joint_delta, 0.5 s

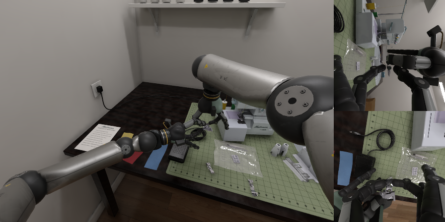R joints 114 -19 -140 38 -64 50 -137, 702 27 176, 15 -3 -99, 32 -94 7, 11, tips 0 -16 130, 23 79 145, 0 13 132, -23 77 145. L joints 40 46 -52 105 -7 2 -129, 666 49 180, 63 -78 0, -9 -8 99, 16, tips 0 18 145, 23 -102 130, 0 -16 147, -23 -103 129. Torso joints 599. Camera 140 29 594, 80 26 -55, 31 -95 0

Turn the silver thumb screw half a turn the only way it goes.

R500500500500500500500489t500512491i500500500m500481488r500501500 L514505497516479462503501t500500500i500499499m500500500r500501500
